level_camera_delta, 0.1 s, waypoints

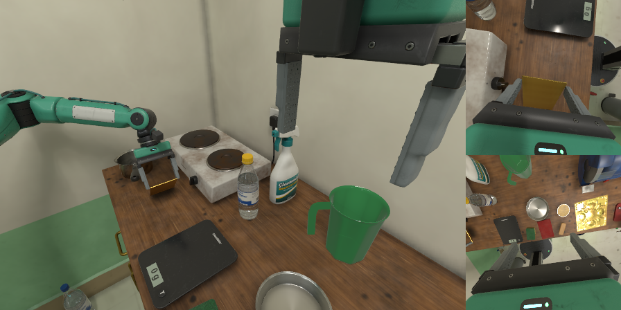R 90 99 188, 0 100 0, 56 0 -83, 110. L -256 441 602, 22 90 -37, -86 0 -51, 89. Camera 535, -3 51 86, 100 5 0

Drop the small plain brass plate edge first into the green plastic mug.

R500500500500500500500 L500484498484500491485
